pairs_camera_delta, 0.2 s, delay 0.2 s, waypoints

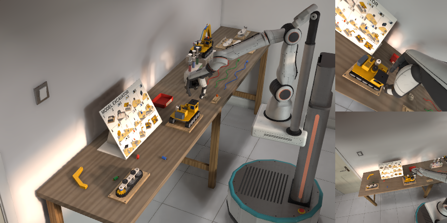R 167 -100 2593, 0 85 53, -90 -23 37, 31, tips 21 30 176, 21 103 178, 9 61 105, -14 57 93, -30 56 84. Base. Camera 1447, 0 -85 -53

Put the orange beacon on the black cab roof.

position x=+46 y=-27 z=+63 rotation rx=-0.2 ry=-9.8 rz=-6.1 grip=+1 thumb thumb_x=+0 thumb_y=-1 thumb_z=+0 index index_x=+0 index_y=+0 index_z=+0 middle middle_x=+0 middle_y=+0 middle_z=+0 ring ring_x=+0 ring_y=+0 ring_z=+0 little little_x=+0 little_y=+0 little_z=-1 | base forward=+0 left=+0 turn_left=+0.0
